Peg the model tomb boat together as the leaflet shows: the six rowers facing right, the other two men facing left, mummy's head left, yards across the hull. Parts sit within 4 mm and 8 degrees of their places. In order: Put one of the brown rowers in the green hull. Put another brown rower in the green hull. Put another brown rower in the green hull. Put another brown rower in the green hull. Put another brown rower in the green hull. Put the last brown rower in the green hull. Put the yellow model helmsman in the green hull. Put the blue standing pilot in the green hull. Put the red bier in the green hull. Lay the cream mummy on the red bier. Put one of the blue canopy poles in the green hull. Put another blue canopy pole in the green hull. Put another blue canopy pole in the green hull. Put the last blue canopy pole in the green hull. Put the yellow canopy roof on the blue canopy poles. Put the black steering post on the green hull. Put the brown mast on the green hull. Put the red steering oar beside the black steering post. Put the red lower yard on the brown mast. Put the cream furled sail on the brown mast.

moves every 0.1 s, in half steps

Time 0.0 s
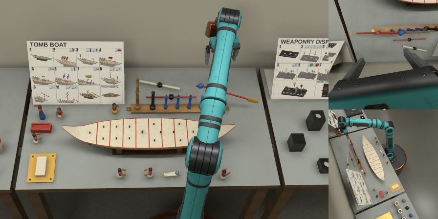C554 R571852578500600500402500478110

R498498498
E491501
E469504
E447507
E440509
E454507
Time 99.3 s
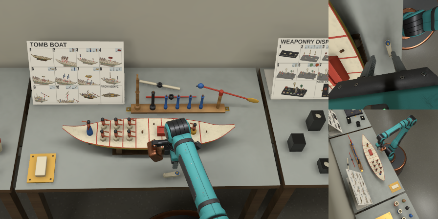C554 R524904482501600501515501401044

R508556459
R504544474498496502500
R502530488
R501518496
R500510500500500500500
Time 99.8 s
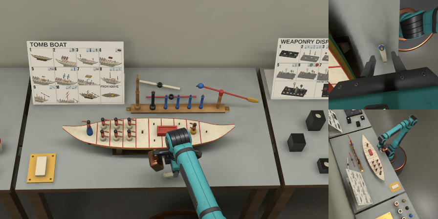C554 R525912477500600500517500401044

R500504500
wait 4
R500500502
hold
hold
hold
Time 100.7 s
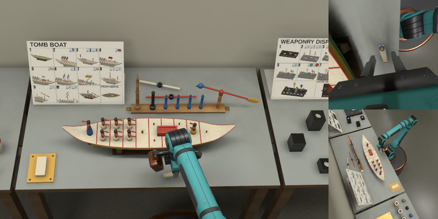C554 R525913477500600500517500401044

R500516502
R500530502500498500500
R500544502
R500544502
R500534502
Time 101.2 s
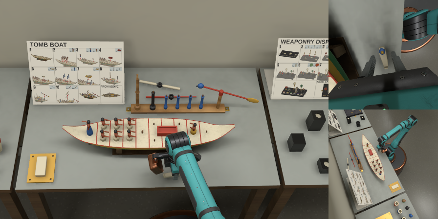C554 R525919478500600500518500402044

R498520500500500500460
R498508500502500500460
R500502500500500500460
R500500500500500500480
hold
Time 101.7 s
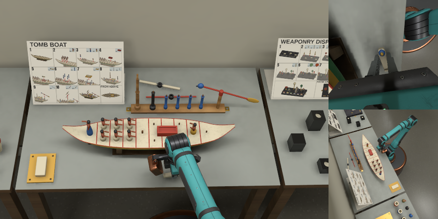C554 R525921478500600501518500402020

R500492500
R500484500500504500500
R500470502500522500500
R500460502500546500500
R499444506500574500500
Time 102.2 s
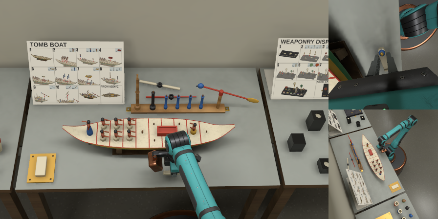C554 R525916478500600501503501400020

R497434510500598500500
R495426518500612500500
R494424523500618500500
R492426532500620500500
R490430535500618500500
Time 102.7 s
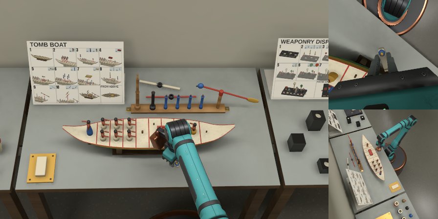C554 R524902482500600500431500428020

R489440537500608500500
R491450535500594500500
R492460531500576500500
R493466530500568500500
R490464537500578500500
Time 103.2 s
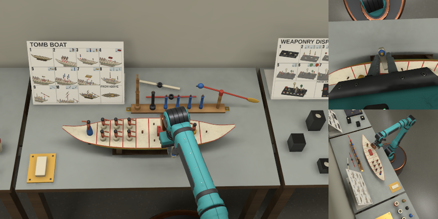C554 R522892489500600500402500481020

R488460549500594500500
R484458558500610498500
R482464566500616498500
R481472570500616500500
R483484567500610500500
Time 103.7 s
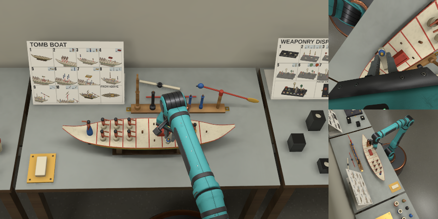C554 R519885501500600500416500554020

R485492556500590500500
R488498544500572500500
R489504542500570500500
R489510548500580500500
R487516554501588498500
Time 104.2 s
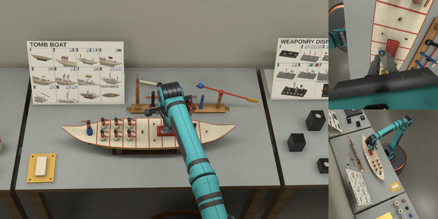C554 R516886512500600499459501591020

R487520550503586499500
R491522535502566501500
R496520518502542500500
R499514506
R500508500
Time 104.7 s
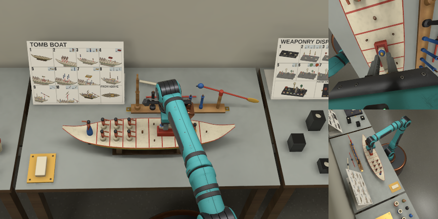C554 R515890518500600500495500600020

hold
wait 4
R500498496
R500496496
hold
hold
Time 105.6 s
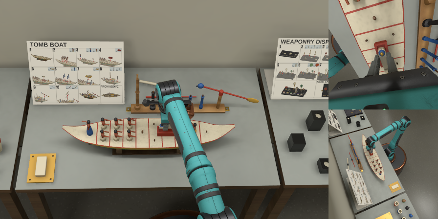C554 R515890518500600500496500600020

hold
R502508496500502502500
R502516494502504504500
R502522494
R500520496
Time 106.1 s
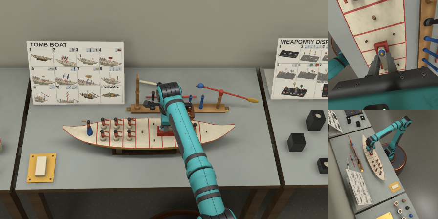C554 R515893517499600501497499600020

R500516498
R500510498
hold
hold
R500502498500500500512
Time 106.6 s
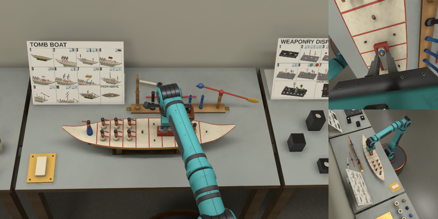C554 R515895517499600501497499600021

hold
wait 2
R500496498
R500486498
R502476498
R502468498
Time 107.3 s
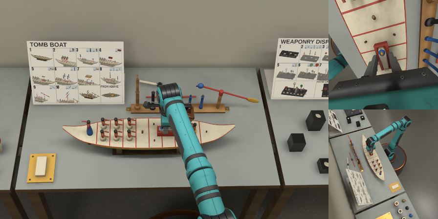C554 R515894517499600501497499600032

R502466500500498500500
R502466514500492500500
R501468532500486500506
R502476552500482500500
R502484560500480500500
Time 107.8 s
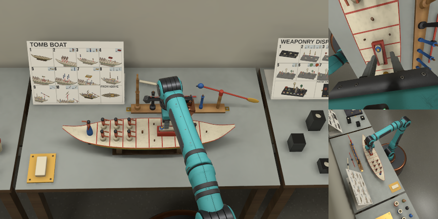C554 R515887521499600501491499600038

R503492554500482500500
R503496545500486500500
R503498547500484500500
R502498559500482498500
R503500582500474498500
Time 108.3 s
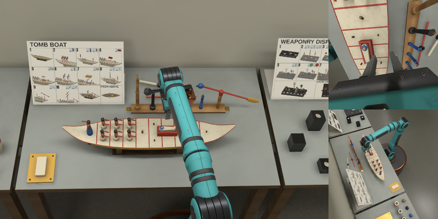C554 R516887533499600500479500598038

R504502597500470498500
R505502594500470500500
R505500581500474500500
R503500558502480501500
R502498544503486499500
